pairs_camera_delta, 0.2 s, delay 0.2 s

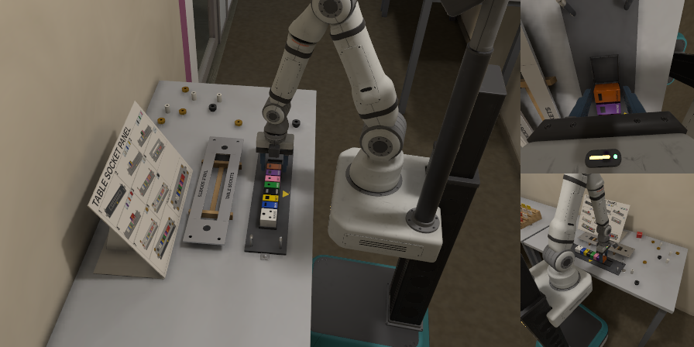R 43 -21 1647, -2 73 68, 100 8 -6, 57. Base. Camera 1145, 1 -73 -68

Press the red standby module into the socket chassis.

position x=-10 y=-30 z=-23 rotation rx=-0.3 ry=-0.9 rz=-0.2 | base forward=+0 left=+0 turn_left=+0.0
